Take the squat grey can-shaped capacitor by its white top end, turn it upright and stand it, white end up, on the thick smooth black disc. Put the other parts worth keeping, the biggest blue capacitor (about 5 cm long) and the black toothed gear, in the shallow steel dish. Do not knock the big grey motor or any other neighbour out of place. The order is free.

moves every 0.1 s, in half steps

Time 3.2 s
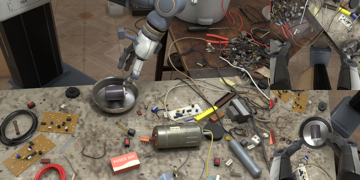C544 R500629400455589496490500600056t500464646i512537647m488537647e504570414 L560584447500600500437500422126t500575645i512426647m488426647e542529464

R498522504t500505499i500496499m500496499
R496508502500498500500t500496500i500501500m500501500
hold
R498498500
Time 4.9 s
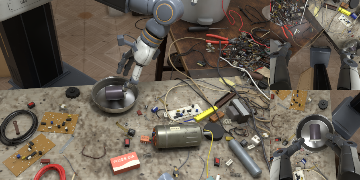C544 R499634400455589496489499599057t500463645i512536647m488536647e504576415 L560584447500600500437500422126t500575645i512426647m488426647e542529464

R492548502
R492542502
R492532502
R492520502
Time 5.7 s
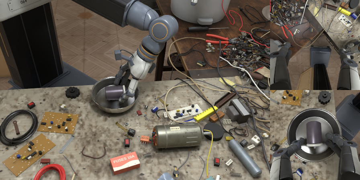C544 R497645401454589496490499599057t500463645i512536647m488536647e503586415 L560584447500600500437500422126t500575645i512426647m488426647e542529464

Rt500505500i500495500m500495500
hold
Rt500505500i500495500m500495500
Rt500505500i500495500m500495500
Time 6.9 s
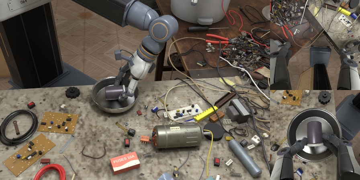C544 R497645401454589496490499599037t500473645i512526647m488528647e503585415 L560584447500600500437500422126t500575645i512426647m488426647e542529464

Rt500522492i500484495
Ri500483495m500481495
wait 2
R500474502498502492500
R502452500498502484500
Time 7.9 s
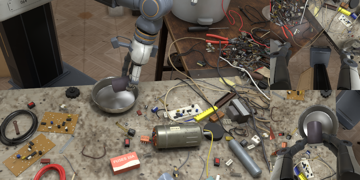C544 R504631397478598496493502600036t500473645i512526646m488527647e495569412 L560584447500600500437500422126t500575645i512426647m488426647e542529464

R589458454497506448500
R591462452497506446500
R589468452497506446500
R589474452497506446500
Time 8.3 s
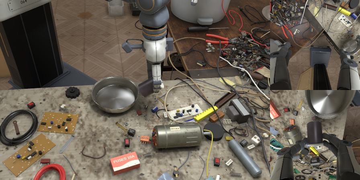C544 R523624387514599496499505600036t500473645i512526646m488527647e494562405 L560584447500600500437500422126t500575645i512426647m488426647e542529464

R587482454497506446500
R585488456497506444500
R585496456497508444500
R585504458499506446500
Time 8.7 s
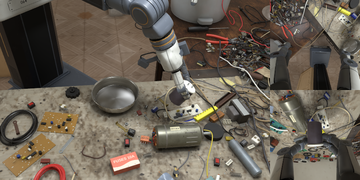C544 R542622378549587493506505600036t500473645i512526646m488527647e492567398 L560584447500600500437500422126t500575645i512426647m488426647e542529464

R585510460499506446500
R579516460497506446500
R565532467497506452500
R547550475497506460500
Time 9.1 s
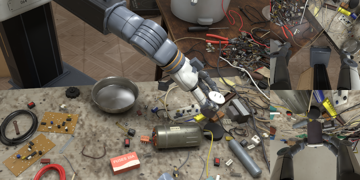C544 R559625370576564490511502599036t500473645i512526646m488527647e493581392 L560584447500600500437500422126t500575645i512426647m488426647e542529464

R524556487499504472500
R508550494498502484500
R502534500
R500520502500500496500
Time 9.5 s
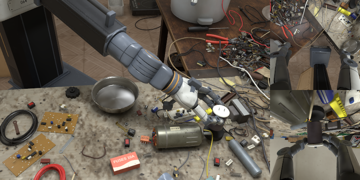C544 R563635368584554488513502599036t500473645i512526646m488527647e492595391 L560584447500600500437500422126t500575645i512426647m488426647e542529464

R498508502
hold
hold
hold
R500508502502502496500
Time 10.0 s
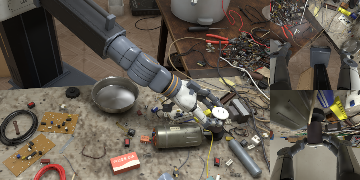C544 R562636368584553488513501599036t500473645i512526646m488527647e492596391 L560584447500600500437500422126t500575645i512426647m488426647e542529464

R502518504504504492500
R500518504504504492500
R500510502502502494500t500516495i500487496m500486496
R498504500t500506499i500496499m500495499
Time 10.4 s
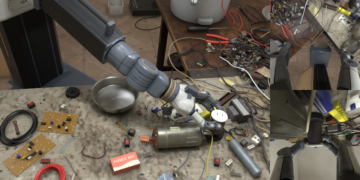C544 R563640368586549487516498599036t500473645i512526646m488527647e491601392 L560584447500600500437500422126t500575645i512426647m488426647e542529464

Rt500499500i500501500m500501500
Rt500498500i500502500m500502500
Rt500497500i500503500m500503500
Rt500496500i500504500m500504500
Rt500492500i500509500m500508500
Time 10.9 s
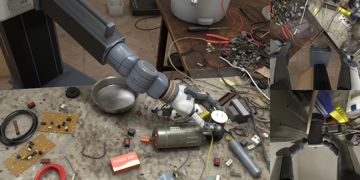C544 R563640368586549487516498599044t500469646i512529647m488531647e491602391 L560584447500600500437500422126t500575645i512426647m488426647e542529464

Rm500506500
hold
Ri500502500
hold
hold
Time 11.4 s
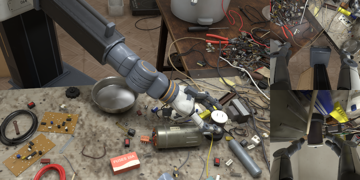C544 R563640368586549487516498599057t500463645i512536647m488536647e491602391 L560584447500600500437500422126t500575645i512426647m488426647e542529464

R490480504498498504500
R480462506496494510500
R470446509492490518500
R466446513487488524500m500499500
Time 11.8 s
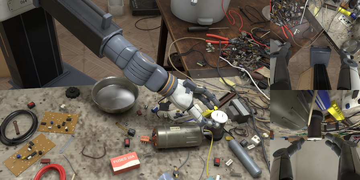C544 R559634369584554489512502599057t500462645i512536647m488537647e490594392 L560584447500600500437500422126t500575645i512426647m488426647e542529464

R470452515483484532500t500506499i500496499m500495499
R476460515479480538500t500503500i500497500m500497500
R482466514477478540500t500504500i500497500m500497500
R482470514477478540500t500510498i500492499m500492499
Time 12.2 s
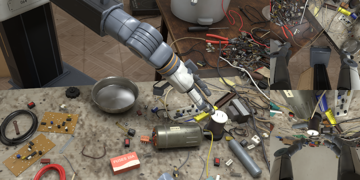C544 R554627372570571490497517599050t500466645i512533646m488533647e491579394 L560584447500600500437500422126t500575645i512426647m488426647e542529464

R482472518479478542500t500501500i500499500m500499500
R482472518479478542500t500506499i500495499m500495499
R482472520477478542500t500501501i500498501m500498501
R482472520477478542500t500503500i500498500m500497500
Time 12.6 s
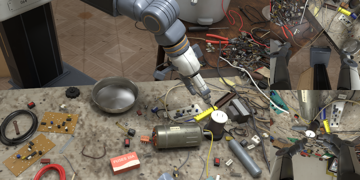C544 R550622375549586487475528593040t500472645i512529646m488529646e499567398 L560584447500600500437500422126t500575645i512426647m488426647e542529464

R482474520477478542500t500509498i500493499m500493499
R482476520479480540500t500504500i500496500m500495500
R488480516481482534500t500502501i500496501
R492486510483486528500i500501500m500500501
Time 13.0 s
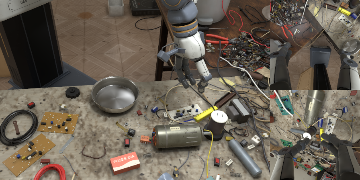C544 R546618378527594479454532583030t500477644i512524646m488523646e507560405 L560584447500600500437500422126t500575645i512426647m488426647e542529464

R498494506490490520500t500506499i500495499m500495499
R498498504494494514500t500500501i500498500m500499500
R500498502t500505499i500496500m500496499
R500498502498498502500t500497501i500501501m500501501
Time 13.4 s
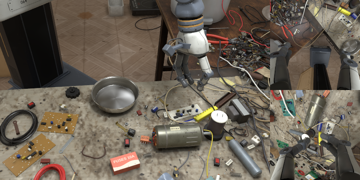C544 R545617379518595475446531579026t500479645i512522646m488521646e512559407 L560584447500600500437500422126t500575645i512426647m488426647e542529464

hold
hold
R498496500m500501500
R498500500 L498502500
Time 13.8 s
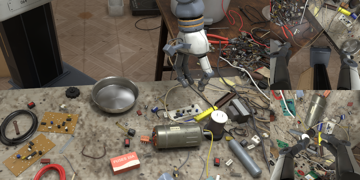C544 R545617379518595475446531578028t500477646i512523646m488522647e512559407 L560584447500600500437500422126t500575645i512426647m488426647e542529464

R498512500e500516498 L498514500e500518500
R498532502e502534500 L498530500e500534500
R498546502e502550500 L498546502e500548500
R500552500e502554500 L498552502e500554502
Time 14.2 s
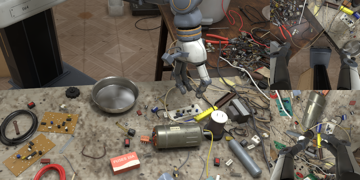C544 R545625379519595475446531578029t500477646i512523646m488523647e512565407 L560592447500600500437500422126t500575645i512426647m488426647e542535464

R500552500e502554498 L498552502e500554500
R498546500e500548500 L500546500e500548500
R498540502e500544500 L500542500e500544500
R498536502e500540500 L498536502e500540500
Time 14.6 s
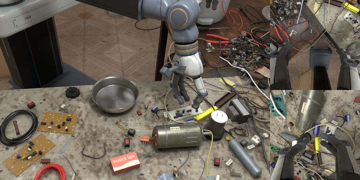C544 R545635379519595475446531578029t500477646i512523646m488523647e512575407 L560602447500600500437500422126t500575645i512426647m488426647e542545464

R498522502e502528500 L498522502e500528500
hold
hold
R500496500
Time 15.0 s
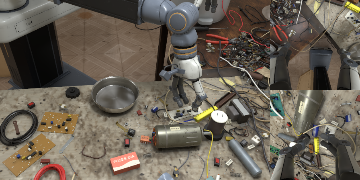C544 R545637379519595475446531578029t500477646i512523646m488523647e512578407 L560603447500600500437500422126t500575645i512426647m488426647e542549464

R500500500
hold
R498498500
R500514498
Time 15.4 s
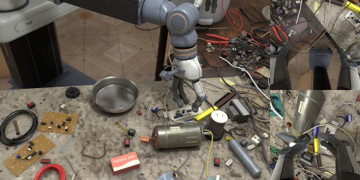C544 R545637379519595475446531578029t500477646i512523646m488523647e512579407 L560604447500600500437500422126t500575645i512426647m488426647e542549464

R500530496
R502540494
R502538494
R502532496
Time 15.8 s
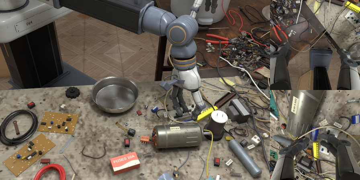C544 R546645378518595475446531578029t500477646i512523646m488523647e512585406 L560604447500600500437500422126t500575645i512426647m488426647e542549464

R502528498
R502520498
R502512498
R500506500506498502500
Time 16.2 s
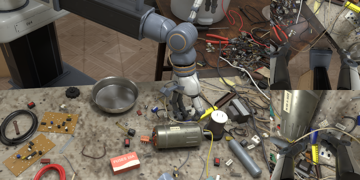C544 R547649377518595475446531578029t500477646i512523646m488522647e513589405 L560604447500600500437500422126t500575645i512426647m488426647e542549464

R500504502512494506500t500504500i500497500m500497500
R498504504514492506500t500503499i500498500m500499500
R496504504512492504500t500506498i500496499m500497499
R496502504
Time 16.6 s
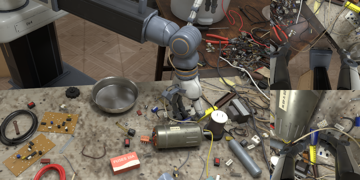C544 R546651378516597484441522578022t500480644i512520646m488519646e515589401 L560604447500600500437500422126t500575645i512426647m488426647e542549464

R498500502504498502500t500505499i500496499m500497499
Rt500503500m500498500
hold
R498500500t500502500m500498500
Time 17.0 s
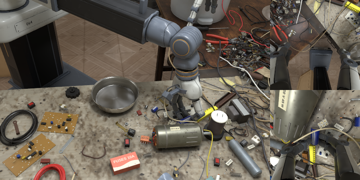C544 R546651378515598485441521578017t500483644i512518646m488517645e515589400 L560604447500600500437500422126t500575645i512426647m488426647e542549464

Rt500501500i500499500m500499500
Rt500500499i500499500m500501500
R498500500498506500500t500499500i500501500m500502500
R496502498494520502500
R496502498492526502500t500496502i500502501m500498501
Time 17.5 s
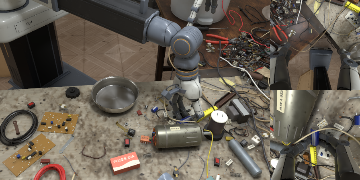C544 R546651378513597481447523582019t500482644i512519646m488518645e516589401 L560604447500600500437500422126t500575645i512426647m488426647e542549464

hold
R498498500498506500500t500499501i500500501m500502501
Rt500506498i500496499m500501500
Rt500511496i500493497m500498498
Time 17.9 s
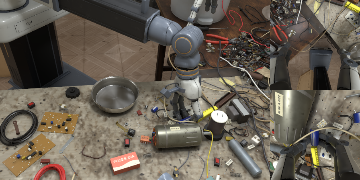C544 R546651377512597479451524584019t500481645i512519646m488517646e516589403 L560604447500600500437500422126t500575645i512426647m488426647e542549464

Ri500493497m500495498
Ri500492498m500492498
Ri500493498
Rt500508498
